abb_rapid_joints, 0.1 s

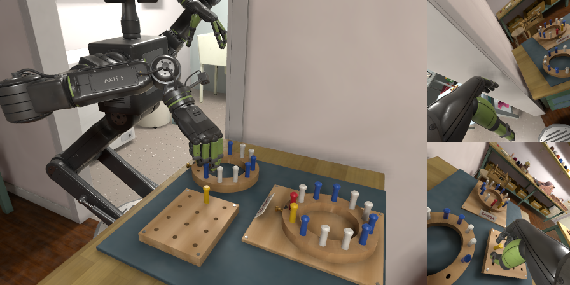R joints -24 93 35 119 65 -77 59, 427 -442 104, 1 0 -100, 89 -45 1, 11, tips 15 28 124, 15 66 125, 7 43 74, -10 40 64, -21 39 58. L joints 140 19 -79 114 107 -98 98, 295 -5 309, 0 0 -100, -100 0 0, 96, tips 15 12 123, 21 -106 124, 4 -106 125, -13 -107 122, -28 -104 102. Torso joints 282. Camera 600 -1012 441, -24 87 -43, 96 26 0
T_ROB_R: MoveAbsJ [-24.4,92.6,34.6,118.7,65.4,-77.4,58.6], vmax, fine, tool0;
T_ROB_R: g_MoveTo 11.2;
T_ROB_R: Set_thumb [15.2,28.2,124.3];
T_ROB_R: Set_index [15.3,65.7,125.2];
T_ROB_R: Set_middle [6.7,43.0,73.6];
T_ROB_R: Set_ring [-10.0,39.7,63.9];
T_ROB_R: Set_little [-21.3,39.3,58.3];
T_ROB_L: MoveAbsJ [140.0,18.6,-79.5,113.9,107.5,-98.0,97.7], vmax, fine, tool0;
T_ROB_L: g_MoveTo 96.0;
T_ROB_L: Set_thumb [15.1,12.0,123.1];
T_ROB_L: Set_index [21.1,-105.7,124.2];
T_ROB_L: Set_middle [4.0,-106.2,125.3];
T_ROB_L: Set_ring [-12.5,-106.9,121.5];
T_ROB_L: Set_little [-28.1,-104.4,102.2];
Set_torso [282.0];

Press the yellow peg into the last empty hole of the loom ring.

T_ROB_R: MoveAbsJ [-23.4,88.9,34.4,111.9,68.8,-72.4,41.9], vmax, fine, tool0;
T_ROB_R: g_MoveTo 11.5;
T_ROB_R: Set_thumb [15.8,28.5,124.4];
T_ROB_R: Set_index [15.3,65.4,125.2];
T_ROB_R: Set_middle [6.6,43.2,74.0];
T_ROB_R: Set_ring [-10.0,39.6,65.5];
T_ROB_R: Set_little [-21.3,39.2,60.0];
